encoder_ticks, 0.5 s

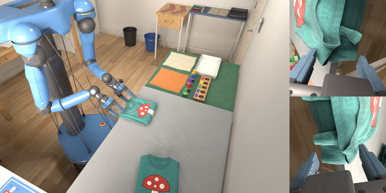R joints -42 -17 122 -36 -65 -44, 440 -51 4, 80 0 -60, 60 0 80, 80. L joints -32 -23 126 -30 -58 -53, 439 104 4, 80 0 -59, -59 0 -80, 80. Torso joints 574. Base. Camera 934 -771 958, -29 67 -68, 92 40 1
1566,1851,3440,1633,1307,1546,80,1686,1787,3485,1708,1388,1447,80,574,0,0,2048

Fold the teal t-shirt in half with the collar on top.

1573,1855,3404,1639,1324,1552,84,1693,1793,3449,1717,1402,1449,83,574,0,0,2048
